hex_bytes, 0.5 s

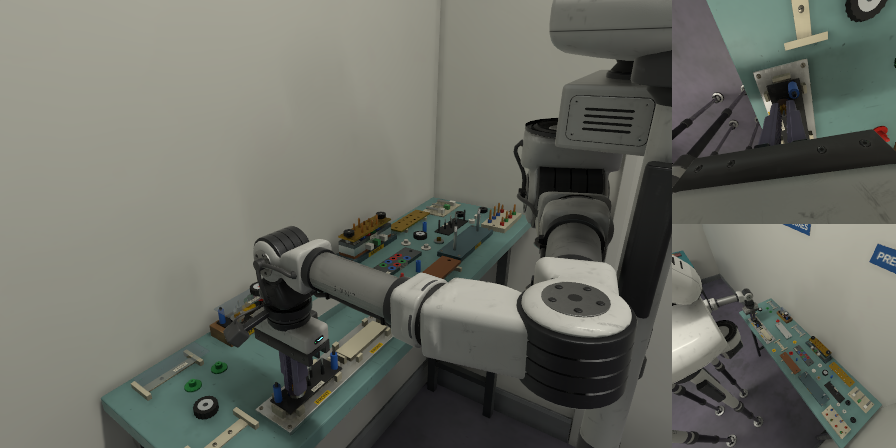R -87 501 565, -1 100 0, -78 -1 63, 9. Base. Camera 1347, -2 39 92, 100 5 0

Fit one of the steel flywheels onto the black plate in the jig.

7FF7FF847800800800D3F800800800
